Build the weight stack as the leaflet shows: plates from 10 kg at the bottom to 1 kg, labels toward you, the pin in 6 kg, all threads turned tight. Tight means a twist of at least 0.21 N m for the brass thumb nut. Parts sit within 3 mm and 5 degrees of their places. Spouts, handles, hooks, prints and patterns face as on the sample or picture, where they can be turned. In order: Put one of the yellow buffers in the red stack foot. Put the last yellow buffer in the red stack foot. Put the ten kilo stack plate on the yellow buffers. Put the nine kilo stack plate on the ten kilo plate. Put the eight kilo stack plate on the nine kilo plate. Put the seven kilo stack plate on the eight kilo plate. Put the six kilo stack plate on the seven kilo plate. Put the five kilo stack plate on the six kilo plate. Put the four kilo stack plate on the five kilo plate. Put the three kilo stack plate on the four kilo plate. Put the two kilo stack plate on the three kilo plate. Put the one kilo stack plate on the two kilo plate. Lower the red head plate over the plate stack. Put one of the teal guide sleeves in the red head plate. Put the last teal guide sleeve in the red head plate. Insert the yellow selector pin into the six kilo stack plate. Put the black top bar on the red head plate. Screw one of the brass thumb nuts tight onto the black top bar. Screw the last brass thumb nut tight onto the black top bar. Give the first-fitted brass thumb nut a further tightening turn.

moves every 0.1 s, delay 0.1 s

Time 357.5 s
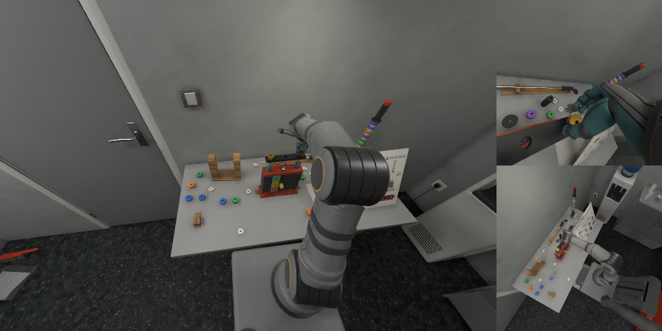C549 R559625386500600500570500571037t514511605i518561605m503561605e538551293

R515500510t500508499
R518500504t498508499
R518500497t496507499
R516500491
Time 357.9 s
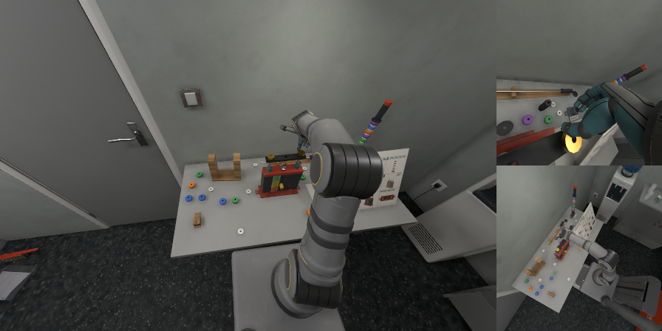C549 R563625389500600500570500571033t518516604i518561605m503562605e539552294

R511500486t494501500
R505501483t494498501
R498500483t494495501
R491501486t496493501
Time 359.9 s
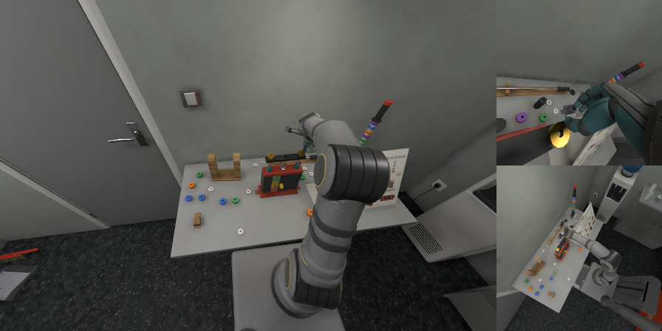C549 R567625384500600500571500571024t515525603i518561605m503563605e539550290

R485501490t496491501
R480500493t499489501
R478500496t501490501
R482500499t504492501
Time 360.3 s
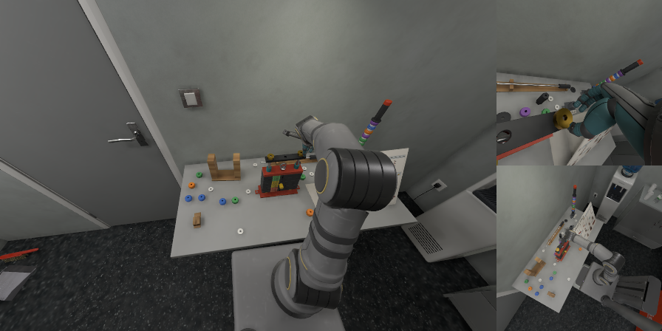C549 R563625381500600500570500571030t508520603i518561605m503563605e538549288

Rt505497501
Rt503501500i500501500
Rt502503500
Rt500503500
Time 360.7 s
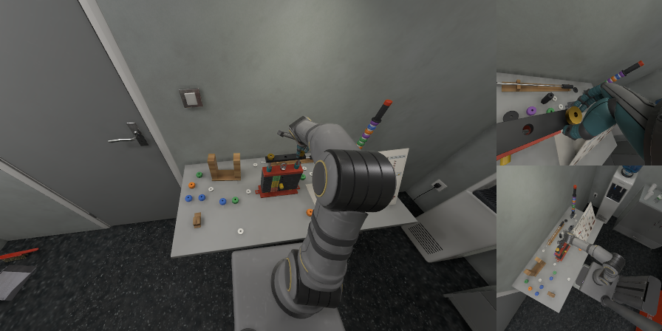C549 R559625381500600500570500571035t513515604i518562605m503563605e537549288

R500500502t500502500
R501500509
R502500516
R504500520
R506500519
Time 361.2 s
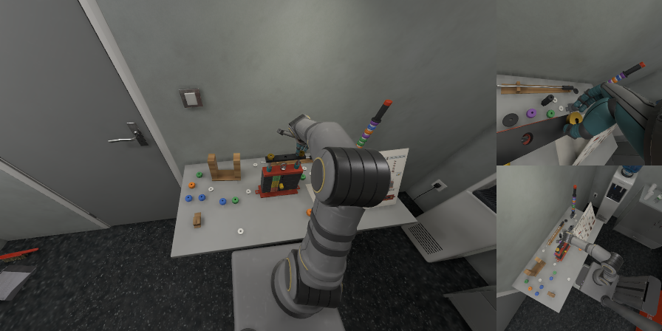C549 R559625385500600500570500571038t512512605i518562605m503563605e537550291

R511500515t500505500
R515500510t499507500
R518500503t498508499
R518500497t496508499
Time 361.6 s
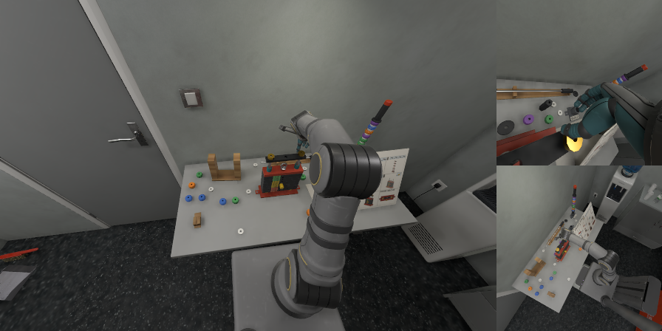C549 R563625389500600500570500571036t517514605i518562605m503563605e539552295

R517500490t494506499
R512500485t492502499
R504501483t493498500
R498501483t494495500
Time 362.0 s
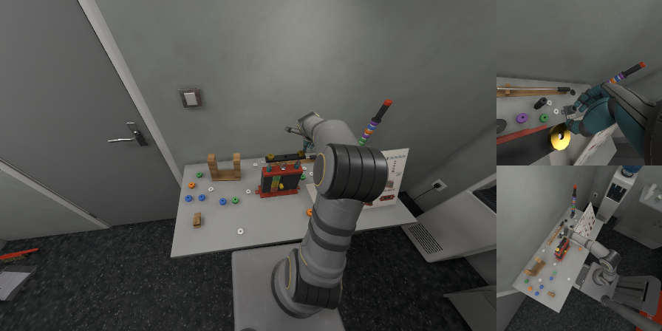C549 R567625385500600500571500571027t512523603i518562605m503563605e539551292

R491500487t497494501
R487500491t500494501
R484500497t502494501
R484500503
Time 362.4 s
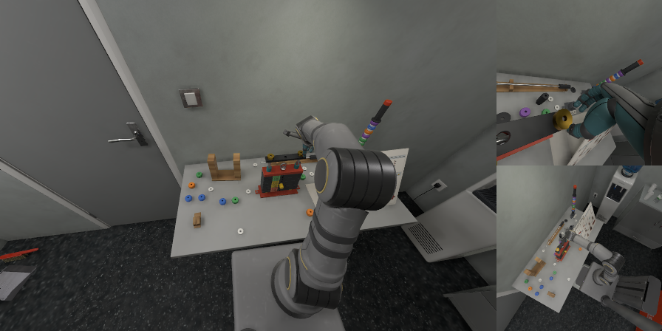C549 R564625381500600500570500571032t508518604i518562605m503563605e538549289

R486500510t505496501
R490500514t506498501
R496500517t508501501
R503500518t507504500
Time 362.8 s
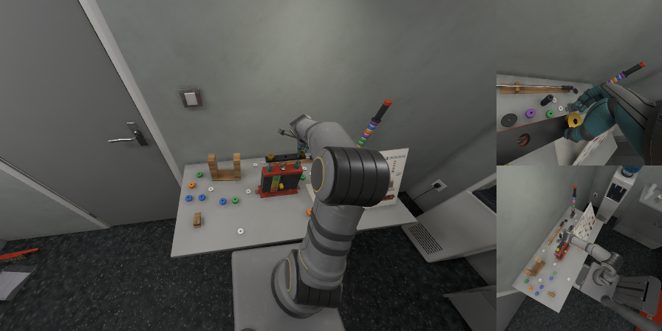C549 R560625384500600500570500571040t509510605i518562605m503563605e537550290

R510500515t506507500e507506512
R515500511t503509499
R518500504t500509499
R517500498t497506499
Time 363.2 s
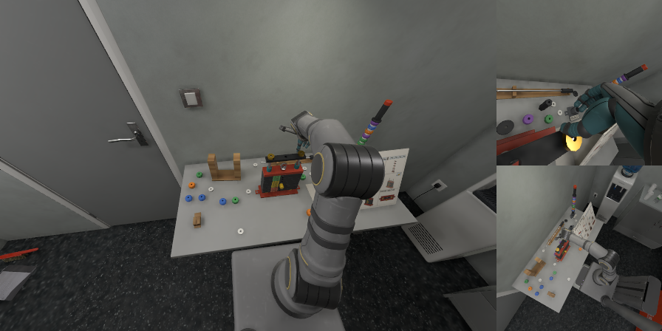C549 R562626389500600500570500571036t518514605i518562605m503563605e539552294

R515500491t495504499
R512500486t493501500
R506501483t492498500
R499501483t492495501
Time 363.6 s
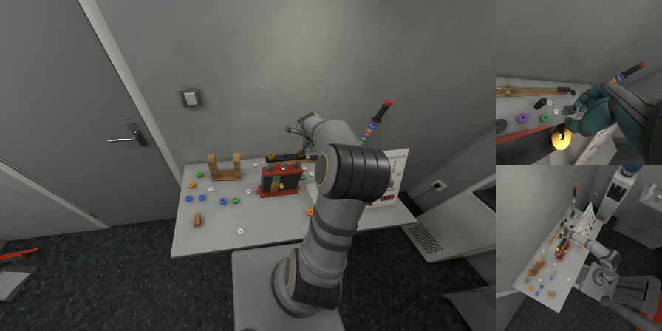C549 R567625385500600500570500571026t515524603i518562605m503563605e540551292

R491501486t494492501
R486501490t496490501
R483500497t499490501
R483500503t502491501
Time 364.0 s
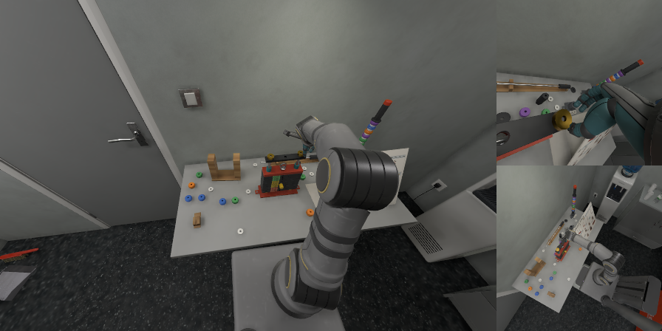C549 R563626381500600500570500571032t506518604i518562605m503563605e538549288

R486500509t505493501
R491501514t506497501
R497501516t506501501
R503500517t504504500
